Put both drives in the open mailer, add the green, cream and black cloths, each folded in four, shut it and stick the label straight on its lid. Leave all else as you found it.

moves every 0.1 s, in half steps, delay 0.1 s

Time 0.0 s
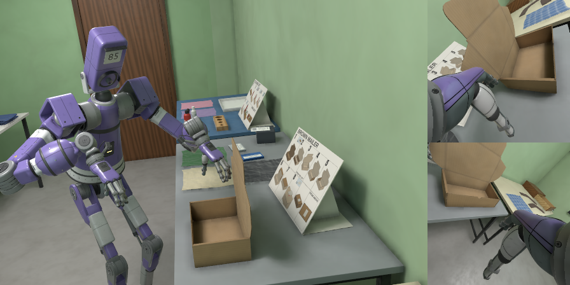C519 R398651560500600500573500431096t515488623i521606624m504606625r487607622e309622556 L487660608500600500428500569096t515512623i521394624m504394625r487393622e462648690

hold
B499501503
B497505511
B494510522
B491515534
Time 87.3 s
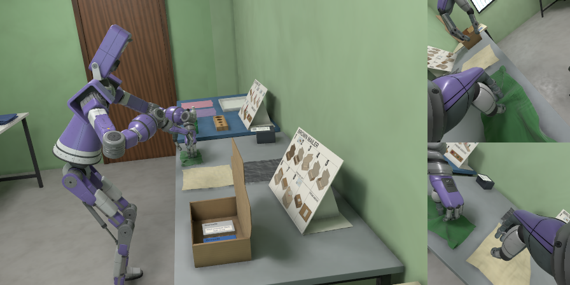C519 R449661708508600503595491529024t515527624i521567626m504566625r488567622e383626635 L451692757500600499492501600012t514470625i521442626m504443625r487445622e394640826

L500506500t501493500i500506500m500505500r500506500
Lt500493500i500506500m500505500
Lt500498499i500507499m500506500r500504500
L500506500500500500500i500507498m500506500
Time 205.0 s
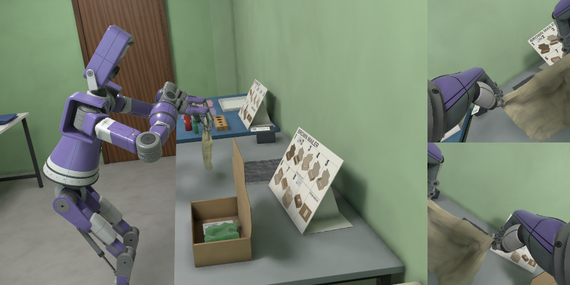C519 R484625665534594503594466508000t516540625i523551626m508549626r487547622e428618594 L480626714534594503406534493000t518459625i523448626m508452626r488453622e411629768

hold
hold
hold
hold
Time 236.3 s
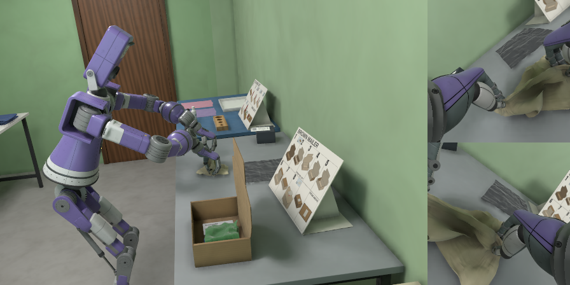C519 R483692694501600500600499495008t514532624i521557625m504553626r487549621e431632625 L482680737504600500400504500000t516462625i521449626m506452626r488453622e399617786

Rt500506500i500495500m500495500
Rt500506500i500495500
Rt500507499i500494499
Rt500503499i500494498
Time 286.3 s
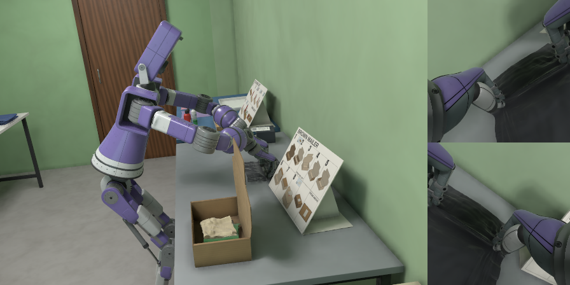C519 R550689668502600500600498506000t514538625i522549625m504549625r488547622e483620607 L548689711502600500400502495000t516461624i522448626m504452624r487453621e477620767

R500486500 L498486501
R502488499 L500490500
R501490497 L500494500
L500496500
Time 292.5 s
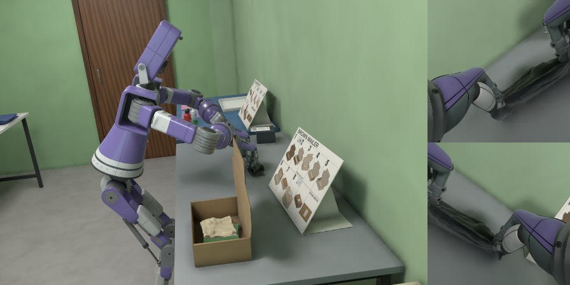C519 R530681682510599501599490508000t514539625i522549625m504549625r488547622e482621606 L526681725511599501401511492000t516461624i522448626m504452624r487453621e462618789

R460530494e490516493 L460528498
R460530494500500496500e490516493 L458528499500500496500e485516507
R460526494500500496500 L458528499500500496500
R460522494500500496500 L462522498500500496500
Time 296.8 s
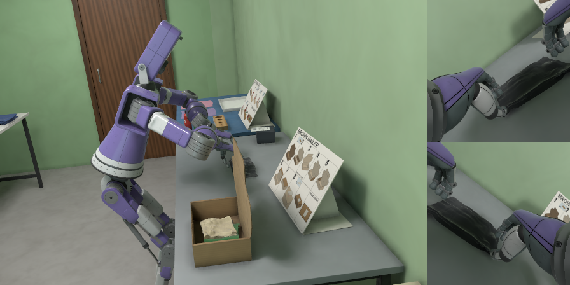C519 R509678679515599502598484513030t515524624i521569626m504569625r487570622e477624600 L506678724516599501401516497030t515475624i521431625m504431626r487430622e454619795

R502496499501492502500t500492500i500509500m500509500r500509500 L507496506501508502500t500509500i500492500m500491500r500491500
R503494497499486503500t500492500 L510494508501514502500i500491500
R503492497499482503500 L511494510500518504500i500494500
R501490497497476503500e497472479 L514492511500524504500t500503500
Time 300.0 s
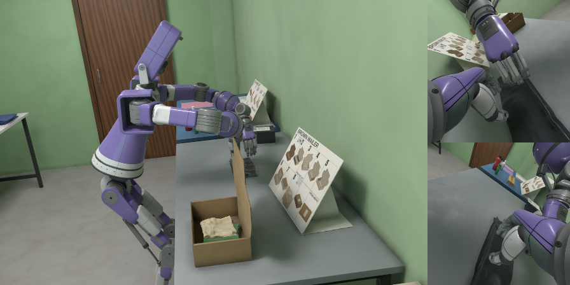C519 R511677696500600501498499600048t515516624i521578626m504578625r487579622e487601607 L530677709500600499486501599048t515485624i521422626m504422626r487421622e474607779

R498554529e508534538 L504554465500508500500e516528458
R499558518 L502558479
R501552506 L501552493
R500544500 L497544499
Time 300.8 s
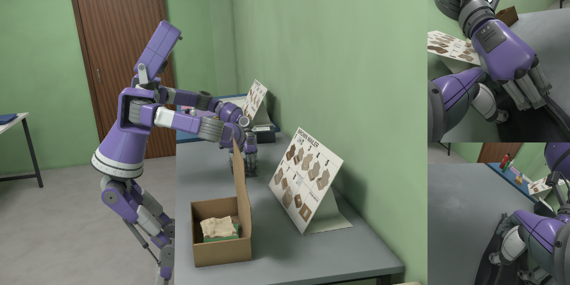C519 R511692702500600501492499600048t515515624i521578626m504578625r487579622e489613616 L530692703500600499492502600048t515485624i521422626m504422625r487421622e477617769

hold
Rt500505501i500495500m500496501r500495500 Lt500495500i500505500m500505500r500505500
hold
Rt500505500i500495500m500495500r500495500 Li500505500r500505500
Rt500506500i500494500m500494500r500494500 Lt500495500i500505500m500505500r500506500
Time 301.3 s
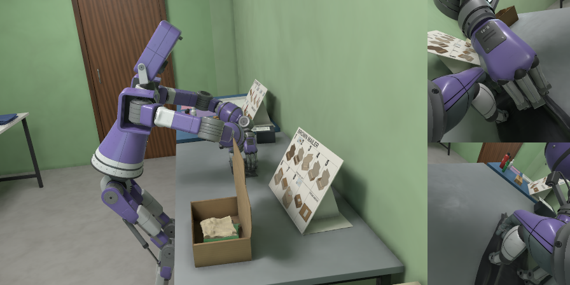C519 R511692701500600501492499600044t515516625i521574626m504575626r487575622e489613616 L530692703501600499492501600043t515484624i521426626m504426625r487426622e477617769

Rt500506500i500494500m500494500r500494500 Li500505500m500504500r500506500
Rt500506500i500494500m500495500r500494500 Li500506500m500504500r500506500
Rt500506500i500494500m500494500r500494500 Lt500495500i500506500m500504500r500506500
Rt500507500i500494500m500494500r500494500 Li500506500m500504500r500506500
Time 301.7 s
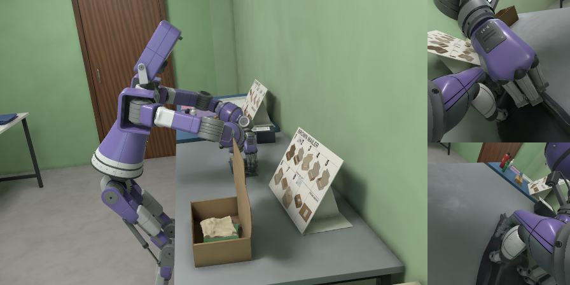C519 R511692701500600501492499600035t515518625i521568626m504569626r487569622e489613616 L531692703501600499492501600036t514482624i521430626m504430625r487431622e477617769

Rt500508500i500494500m500494500r500494500 Lt501495500i500506500m500504500r500506500
Rt500508500i500494500m500494500r500494500 Lt501495500i500506500m500504500r500506500
Rt500509499i500494500m500494500r500494500 Lt501494500i500506499m500504500r500506500
Rt500509499i500494500m500494500r500494500 Lt501494500i500507499m500504500r500506500
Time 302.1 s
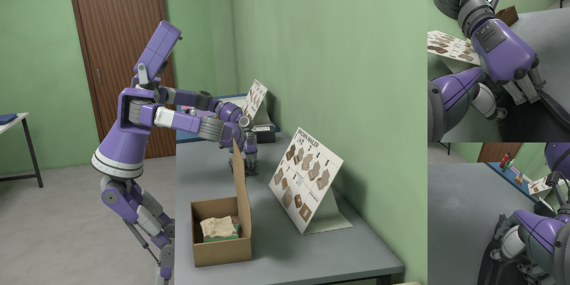C519 R511692701500600501492499600022t514524625i521560626m504561626r487561622e489613616 L531692703501600499492501600026t515478624i521437626m504436625r487440622e477617769

Rt501509499i500493499m500494499r500494500 Lt500494500i500506500m500504501r500506500
Ri500493500m500494500r500494500 Lt500493500m500504500r500506500
Rt501507500i500494500m500494500r500494500 Lt500493500i500505500m500504500r500506499
Rt500507500i500494499m500495500r500494499 Lt501493500i500506500m500505500r500506499
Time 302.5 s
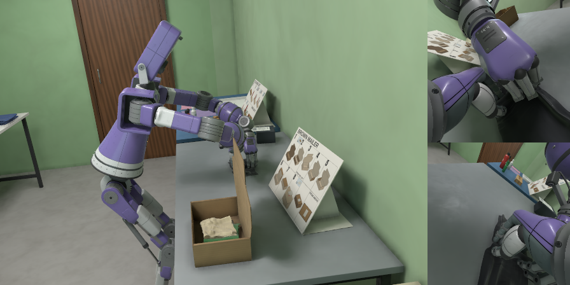C519 R511692702500600501492499600010t515530625i521554626m504555625r487554622e489613616 L531692703501600499492501600017t514474625i521443626m504440625r487446622e477617769

Rt500507499i500494498m500494499r500494499 Lt501493499i500506499r500505500
Rt501508498i500494498m500497499 Lt501492499i500507498m500505500
Rt502520493i499489496m501494497 Lt501492499i500506498m500505500r500502500
Rt504530487i498483492m501492495 Lm500505500
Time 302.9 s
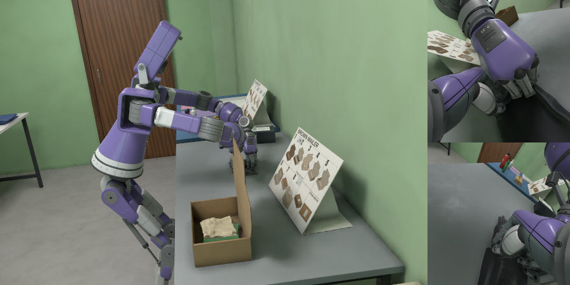C519 R511692701500600501492499600002t514533625i521549625m504550626r487548621e489613616 L531692703501600499492501600006t515468624i521449625m504446625r487452622e477617769

Rt504534485i497481491m501490495 Lt500499500m500505500
Lt501491498i499503499m500502499
Lt502479493i498510496m500505497
Lt504468487i498516493m501508495
Rt505533485i498481490 Lt504466485i498518492m501510495
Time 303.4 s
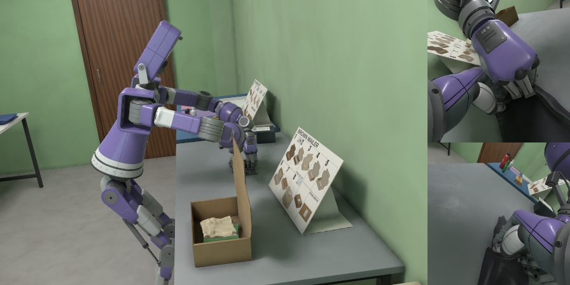C519 R511692702500600502492498600000t514536625i521548625m503549625r487547621e489613616 L530692703501600498492502600002t515466625i521450625m504447625r487453622e477617769

Li499518491
Li499519491
Lm500510495
Lt504467485
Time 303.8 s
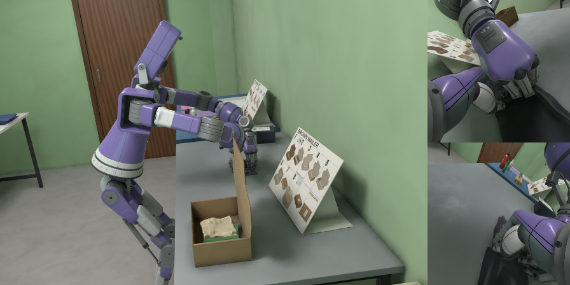C519 R511692702500600502492498600000t514537624i521549625m503549625r487547621e489613616 L530692703501600498492502600001t515465625i521450625m505449625r487453622e477617769

R499504498 L499506503
R499500498 L500502504
R499494498 L502496504
R499488498 L501490502t504467485
R500480500 L501482502
R500474500 L501474502
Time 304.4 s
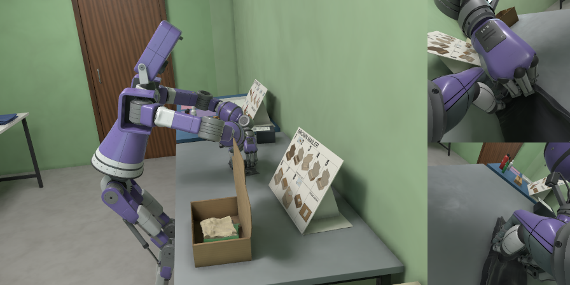C519 R511690701500600501492499600000t514537624i521550625m503549625r487547621e489612615 L530690703500600499492501600000t515464625i521450626m505450625r487453622e477616770

R500472500 L500472500t504467485
R500474500e503478497 L499474498
R500474500 L500474500
R500472500 L500472500
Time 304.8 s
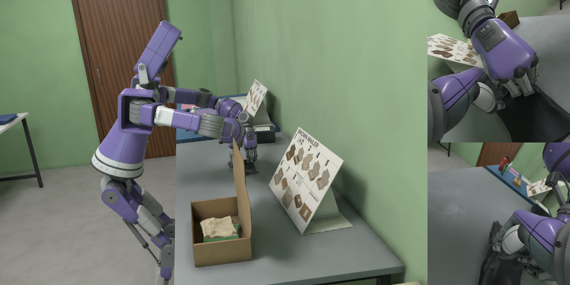C519 R511685701500600501492499600000t514537624i521550625m503549625r487547621e489609614 L531685703500600499492501600000t515464625i521450626m505450625r487453622e477614771

R498476501 L498476501e503480507
R500476500 L500478500
R500482500 L500482500
R500486500 L500484500
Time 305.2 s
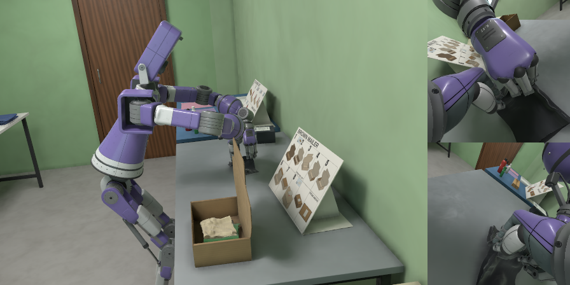C519 R511679701500600501492499600000t514538624i521550625m503549625r487547621e489605613 L531679703500600499492501600000t515464625i521450626m505450625r487453622e477609772

R500492500 L500492500
hold
hold
hold
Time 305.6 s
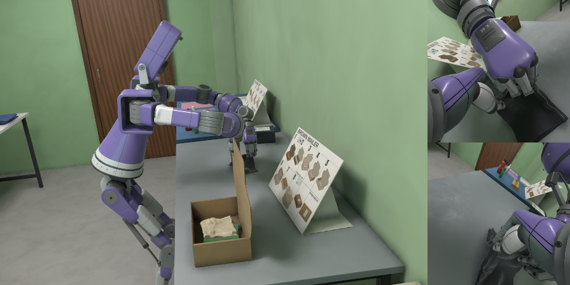C519 R511678701500600501492499600000t514538624i521550625m503549625r487547621e489605613 L531678703500600499492501600000t515464625i521450626m505450625r487453622e477609773

hold
R500494500 L500492500
R498484501499500498500 L500482500
R498468501 L500470500501500497500
R498460501501500497500e499472494 L498462501
R500450500500500496500e499464492 L499452503500500496500
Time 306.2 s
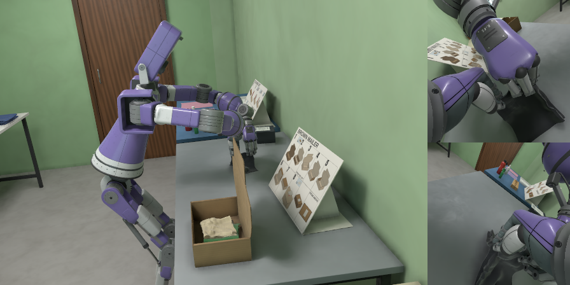C519 R510675701501600501492499600000t514538624i521550625m503549625r487547621e490603612 L530675703501600499492501600000t515464625i521450626m505450625r487453622e477607773

R500446500500500496500e499462494 L501444502500500496500
R501444502500500496500e499464492 L501442502500500496500
R501442502e499466492 L501442502
R499440503500500496500 L499440503500500496500
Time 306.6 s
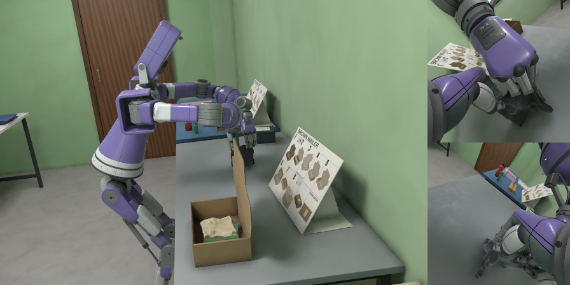C519 R511664702504600502492499600000t514538624i521550625m503549625r487547621e489595611 L531664703504600499492501600000t515464625i521450626m505450625r487453622e477601776

R499442503500500496500 L499442503500500496500
R501442506499500494500 L501440506499500494500e492464512
R501442508499500494500 L501442508499500494500
R500444511501498493500 L500444509501500493500
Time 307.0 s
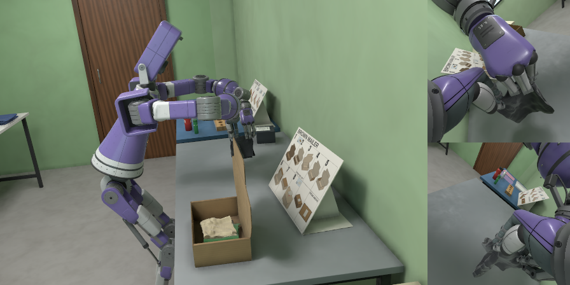C519 R511650702508600501492499600000t514538624i521550625m503549625r487547621e488586610 L531650704508600499492502600000t515464625i521450626m505450625r487453622e475592780

R499446512502500495500 L500448509502500495500
R500448511500500496500 L500448511500500496500
R500456509500500496500e497472503 L500456509500500496500
R501468508e498476505 L501466508
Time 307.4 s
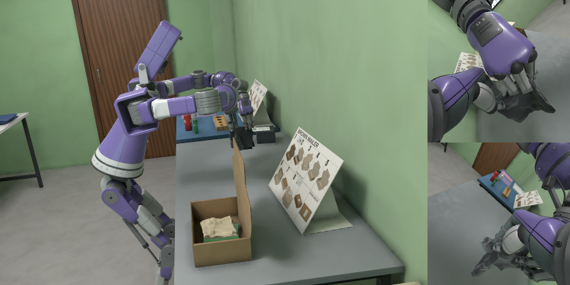C519 R511641704512599502492499600000t514538624i521550625m503549625r487547621e488582610 L531641706512599500492501600000t515464625i521450626m505450625r487453622e473589781

R501478506501500497500 L501476506501500497500
R501488502
R500496500 L500498500
hold
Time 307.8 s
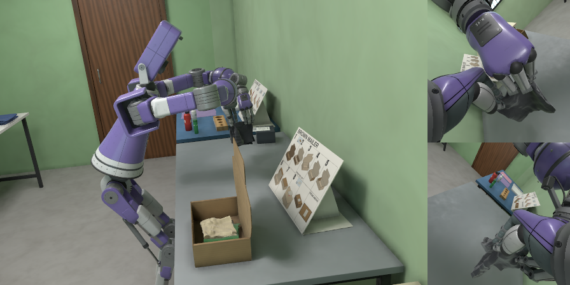C519 R511635706514599503492499600000t514538624i521550625m503549625r487547621e488579611 L531635707514599500492501600000t515464625i521450626m505450625r487453622e472587783

hold
hold
hold
L500500500
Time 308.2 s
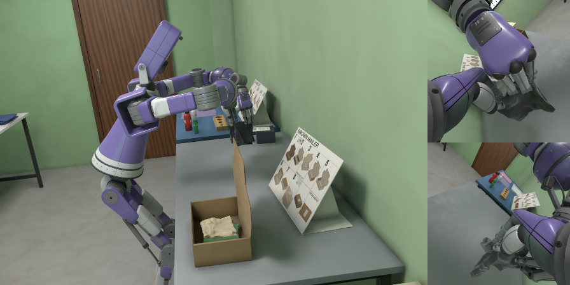C519 R511635706514599503492499600000t514538624i521550625m503549625r487547621e488579610 L531635707514599500492501600000t515464625i521450626m505450625r487453622e472587782

hold
hold
hold
hold
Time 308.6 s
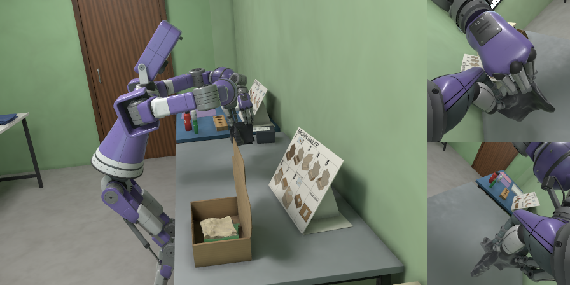C519 R511635706514599503492499600000t514538624i521550625m503549625r487547621e488579610 L531635707514599500492501600000t515464625i521450626m505450625r487453622e472587782

B496498500
B488494500
B476487501
B463481501
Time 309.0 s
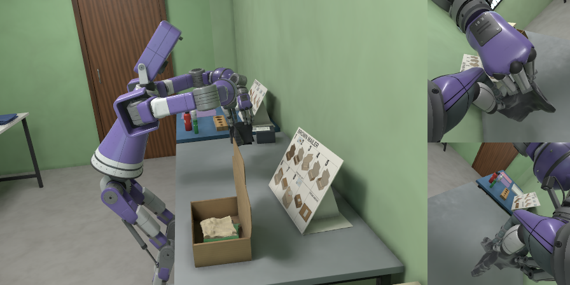C519 R509636704513599502492499600000t514538624i521550625m503549625r487547621e483579608 L529636706514599500492501600000t515464625i521450626m505450625r487453622e468587780

B453476502
B446472502
B443470502
B442469502
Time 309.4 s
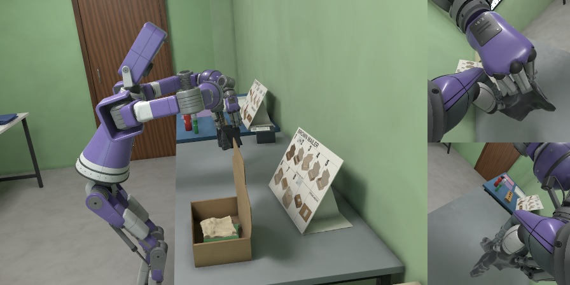C519 R492635695513599503491499600000t514538624i521550625m503549625r487547621e469579599 L512635697514599500492501600000t515464625i521450626m505450625r487453622e453587771

B443470502
B449474501
B455477501
B466482501
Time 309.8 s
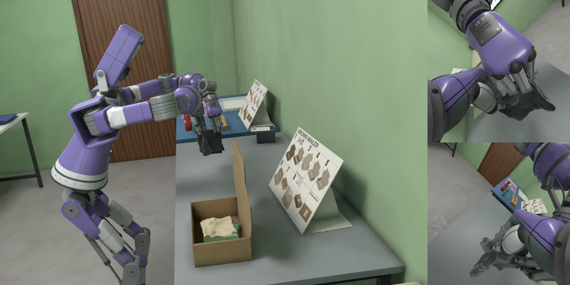C519 R467635680514599503491498600000t514538624i521550625m503549625r487547621e443579583 L487635681514599500491501600000t515464625i521450626m505450625r487453622e426587755

B477488501
B490495500
B498498500
B501497500
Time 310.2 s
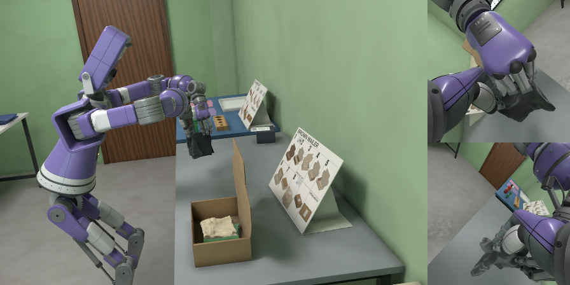C519 R459635675514599503490498600000t514538624i521550625m503549625r487547621e437579580 L479635677514599500491501600000t515464625i521450626m505450625r487453622e420587752

B501494500
B500490500
B499487500
B499484500
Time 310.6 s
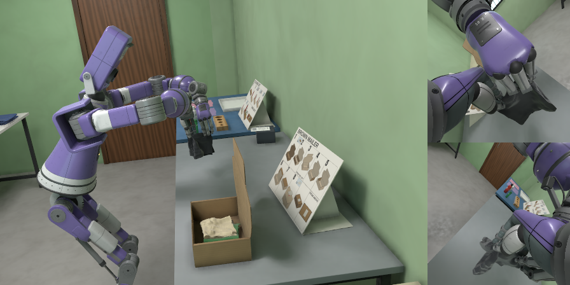C519 R460635673514599503490499600000t514538624i521550625m503549625r487547621e438579576 L480635674514599500491501600000t515464625i521450626m505450625r487453622e421587748

B499481500
B500478500
B500476500
B500474500
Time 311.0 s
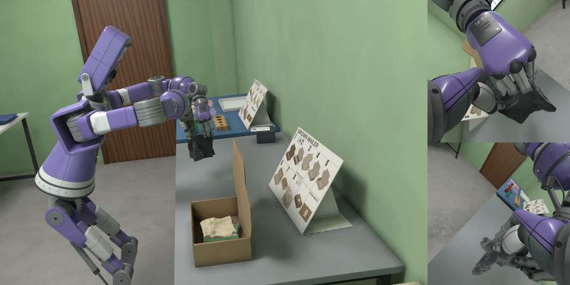C519 R461635665514599503490499600000t514538624i521550625m503549625r487547621e439579568 L481635666514599500491501600000t515464625i521450626m505450625r487453622e421587740

B499472500
B500470499
B500467499
B500466500
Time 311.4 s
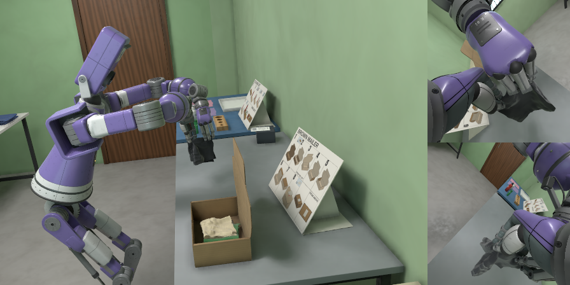C519 R462635654514599503491499600000t514538624i521550625m503549625r487547621e439579559 L481635656514599500491501600000t515464625i521450626m505450625r487453622e422587731

B499464500
B499463500
B500462500
B500461500
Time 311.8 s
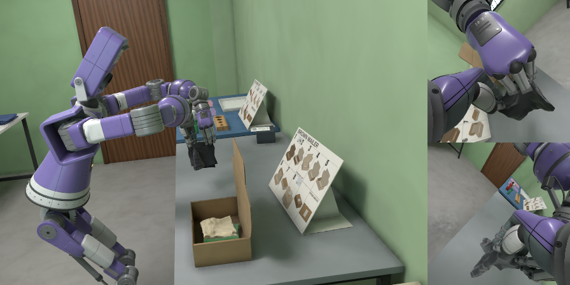C519 R463635638514599503491499600000t514538624i521550625m503549625r487547621e440579540 L483635639514599500491501600000t515464625i521450626m505450625r487453622e423587712

B500459499
B500459499
B500457500
B499457500
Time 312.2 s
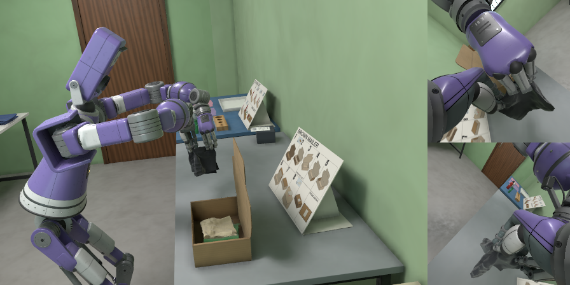C519 R464635623514599503491499600000t514538624i521550625m503549625r487547621e441579528 L484635625514599500491501600000t515464625i521450626m505450625r487453622e425587699

B499457500
B499457499
B500458499
B500459499
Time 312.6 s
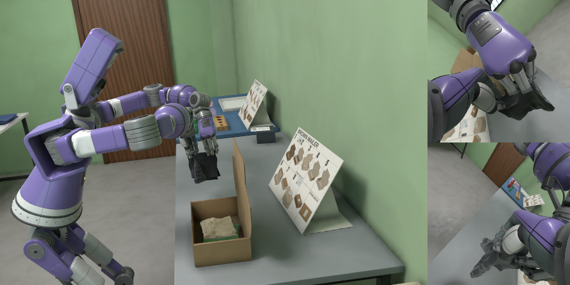C519 R465635605514599503491499600000t514538624i521550625m503549625r487547621e442579510 L485635607514599500491501600000t515464625i521450626m505450625r487453622e426587682

B500460500
B500462500
B500462500
B499463500
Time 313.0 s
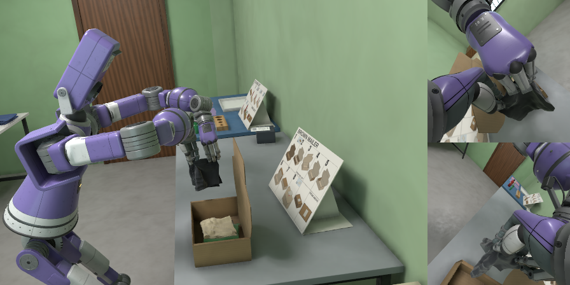C519 R467635589514599503491498600000t514538624i521550625m503549625r487547621e444579493 L486635590514599500491501600000t515464625i521450626m505450625r487453622e427587665

B499465500
B500467499
B500469499
B500471500
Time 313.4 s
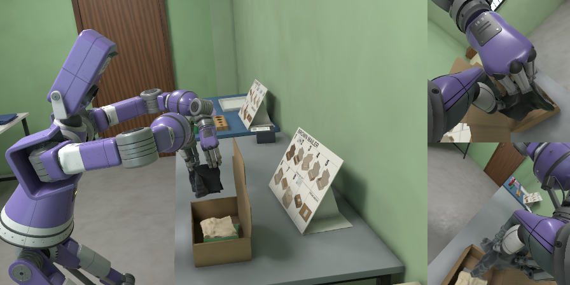C519 R467635574514599503491498600000t514538624i521550625m503549625r487547621e444579479 L487635576514599500491501600000t515464625i521450626m505450625r487453622e428587651

B500473500
B500476500
B500479500
B500481500
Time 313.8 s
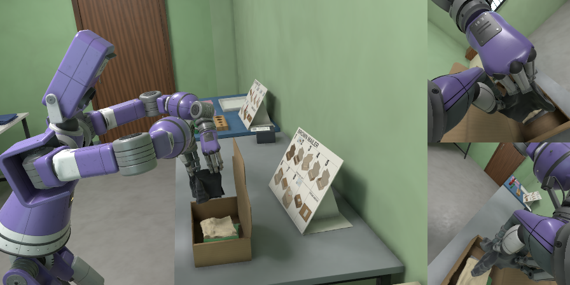C519 R468635563514599503491498600000t514538624i521550625m503549625r487547621e445579467 L488635564514599500491501600000t515464625i521450626m505450625r487453622e429587639

B500484500
B499487500
B499490500
B500493500
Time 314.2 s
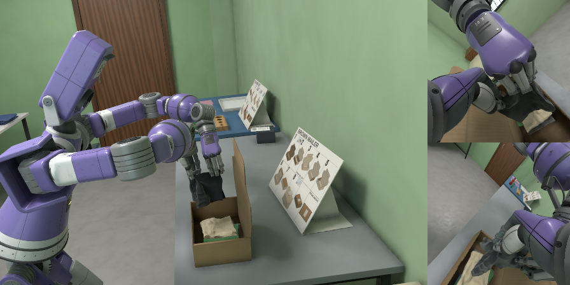C519 R469635555514599503491498600000t514538624i521550625m503549625r487547621e446579460 L489635557514599500491501600000t515464625i521450626m505450625r487453622e429587631

B500495500
hold
hold
R498500501
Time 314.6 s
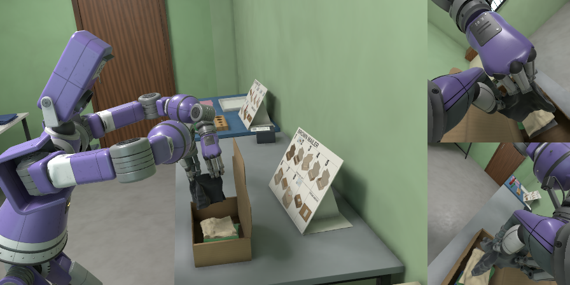C519 R469635553514599503491498600000t514538624i521550625m503549625r487547621e446579458 L489635555514599500491501600000t515464625i521450626m505450625r487453622e430587630

hold
hold
hold
hold
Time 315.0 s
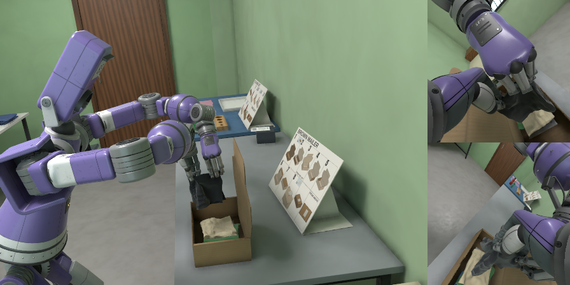C519 R469635554514599503491499600000t514538624i521550625m503549625r487547621e446579458 L489635555514599500491501600000t515464625i521450626m505450625r487453622e430587630

hold
hold
R503502507 L502502505
R507504515 L507504515
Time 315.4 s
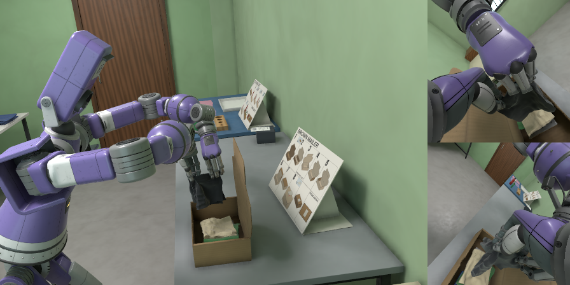C519 R469635554514599503491499600000t514538624i521550625m503549625r487547621e446579459 L489635555514599500491501600000t515464625i521450626m505450625r487453622e429587630

R511510524 L511510524
R513514529 L513514529
R515518533 L515518533
R515522533 L516522535
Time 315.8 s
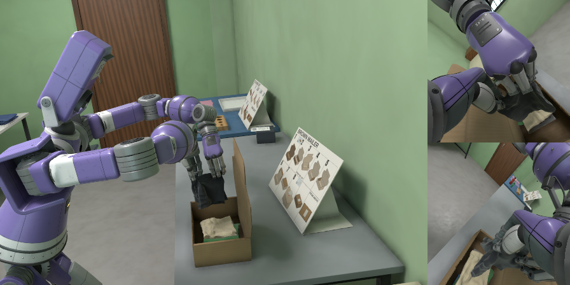C519 R471637558513599503491499600000t514538624i521550625m503549625r487547621e448580463 L490637559514599500491501600000t515464625i521450626m505450625r487453622e429588631

R513526529 L514528531
R512530527 L512530526
R510534522 L507532521
R506538519e506512524 L506538519
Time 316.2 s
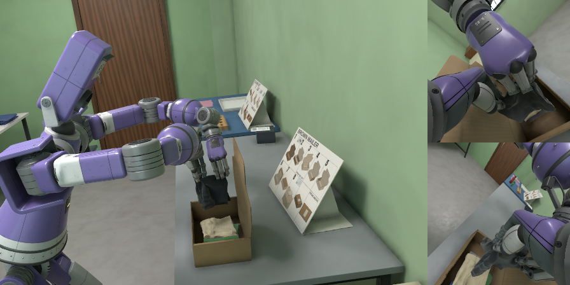C519 R474643565513599503491499600000t514538624i521550625m503549625r487547621e451585471 L493643566514599500492501600000t515464625i521450626m505450625r487453622e428593633

R505542515e505512522 L505542515
R503542512e505518515 L505544511
R503548503 L502548505
R502544495 L502544495e504516494
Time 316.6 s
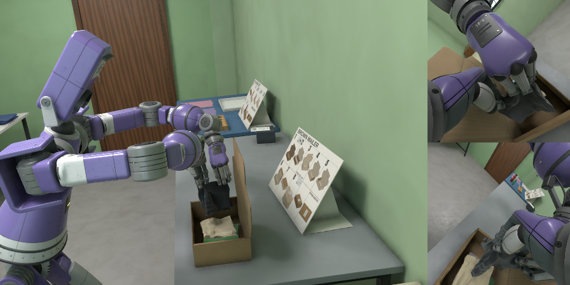C519 R475651567513599503491499600000t514538624i521550625m503549625r487547621e451587474 L494651569514599500491501600000t515464625i521450626m505450625r487453622e428596633

R502540484 L502540484e507512490
R503534477 L502534475e512512483
R503526468500502500500 L501526469e515512480
R502516462 L502516462e516506477
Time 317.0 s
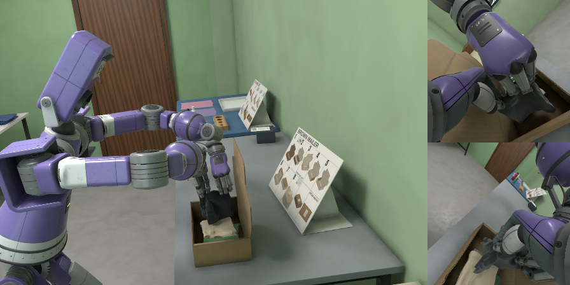C519 R475659565513599503491499600000t514538624i521550625m503549625r487547621e451592472 L495659566514599500492501600000t515464625i521450626m505450625r487453622e429600631

R502516455 L502514455e519506474
R505514452 L503512453e517504475
R504514454 L504514454e518506472
R503516457 L505518458e516508473
